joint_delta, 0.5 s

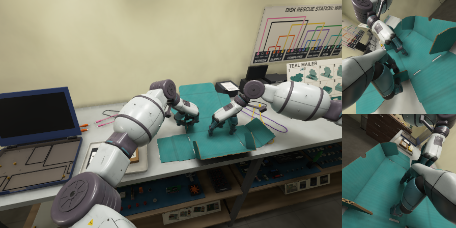R joints 116 36 -79 87 104 -64 -39, 803 -35 22, 1 0 -100, 11 99 1, 57, tips 21 4 153, 21 109 154, 9 54 91. L joints 111 38 -66 81 98 -71 -58, 870 124 50, 23 0 -97, 1 100 1, 0, tips 22 -43 133, 29 -62 133, 8 -55 89. Torso joints 285. Base. Camera 248 325 586, 80 -16 -58, -21 -98 -2

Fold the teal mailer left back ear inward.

R492490483487484499499499t500502501i500502500m500500500 L457581492663409623547500t505479490i502515490m500498493 T498 B500500500
